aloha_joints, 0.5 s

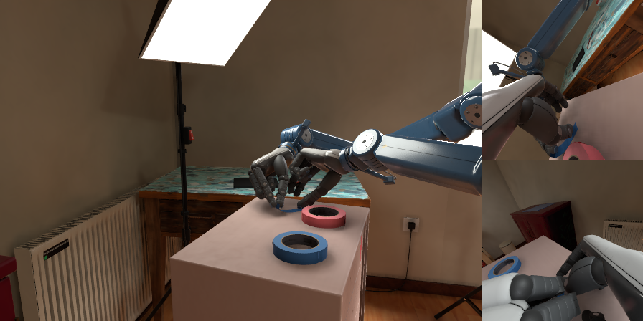R joints -26 60 35 115 85 -51 41, 612 -526 884, 27 68 -68, 93 -37 0, 0, tips 22 55 177, 24 73 179, 9 64 89, -15 61 79, -32 59 72. L joints 78 -12 -92 88 43 -31 5, 517 -533 882, 41 -46 -79, 31 88 -35, 41, tips 20 -36 177, 34 -99 178, 9 -98 178, -14 -57 94, -31 -55 85. Torso joints 245. Camera 1172 229 1177, -51 -84 -19, -86 52 -1
[1.366, -0.209, -1.601, 1.536, 0.750, -0.542, 0.096, 0.30, 0.020, -0.036, 0.177, 0.034, -0.099, 0.178, 0.009, -0.098, 0.178, -0.014, -0.057, 0.094, -0.031, -0.055, 0.085, -0.450, 1.040, 0.615, 2.010, 1.475, -0.895, 0.709, 0.00, 0.022, 0.055, 0.177, 0.024, 0.073, 0.179, 0.009, 0.064, 0.089, -0.015, 0.061, 0.079, -0.032, 0.059, 0.072, 0.245]

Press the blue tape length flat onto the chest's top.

[1.360, -0.208, -1.602, 1.533, 0.748, -0.536, 0.096, 0.34, 0.026, -0.031, 0.178, 0.034, -0.099, 0.178, 0.009, -0.098, 0.178, -0.014, -0.057, 0.094, -0.030, -0.055, 0.085, -0.449, 1.040, 0.614, 2.009, 1.474, -0.894, 0.710, 0.11, 0.022, 0.041, 0.176, 0.021, 0.094, 0.177, 0.009, 0.062, 0.097, -0.013, 0.056, 0.088, -0.030, 0.055, 0.080, 0.244]
